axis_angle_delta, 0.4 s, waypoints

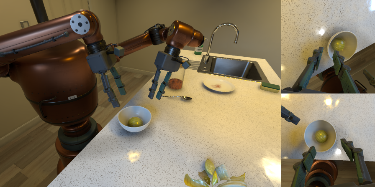R 493 266 187, 16 27 -95, 87 -50 0, 77. L 472 435 149, 6 -34 -94, 15 -93 35, 32. Camera 976 184 496, -80 29 -52, 33 94 0

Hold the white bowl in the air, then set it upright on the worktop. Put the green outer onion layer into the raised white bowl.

done
